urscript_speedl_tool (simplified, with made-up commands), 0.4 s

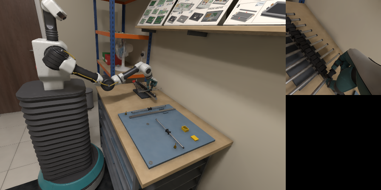R 102 443 1092, 0 100 0, 65 0 76, 16, tips 14 26 124, 15 68 125, 6 45 63, -10 43 55, -22 41 51. Base. Camera 542, 4 42 91, 100 -9 0

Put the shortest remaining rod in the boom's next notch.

speedl(in_tool([0.002, -0.004, 0.019, 0.02, 0.04, 0.01]), a=5)
rq_move(255)
set_thumb([0.000, 0.000, 0.000])
set_index([0.000, 0.000, 0.000])
set_middle([0.000, 0.000, 0.000])
set_ring([0.000, 0.000, 0.000])
set_little([0.000, 0.000, 0.000])
set_base([0.000, 0.000, 0.000])
